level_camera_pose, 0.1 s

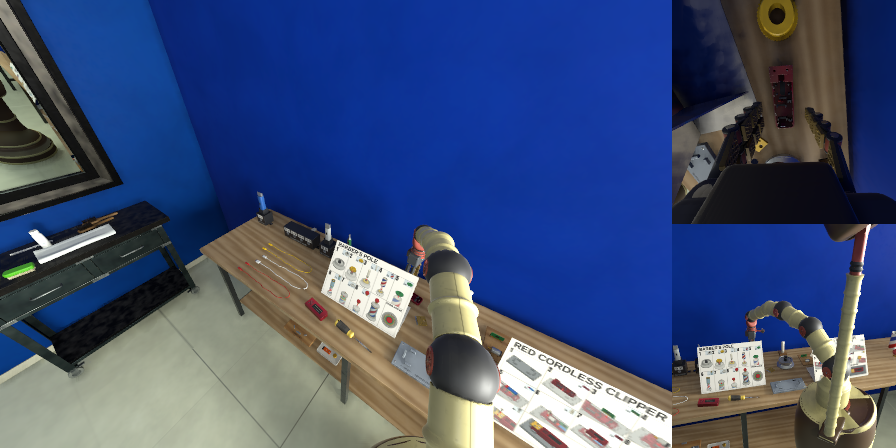R 376 891 759, 0 100 -2, 74 1 67, 68. Base. Camera 1014, 0 59 81, 100 0 0
R594723440500600498574501567068 B500500500

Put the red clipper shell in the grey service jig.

R594729440500600499574501567068
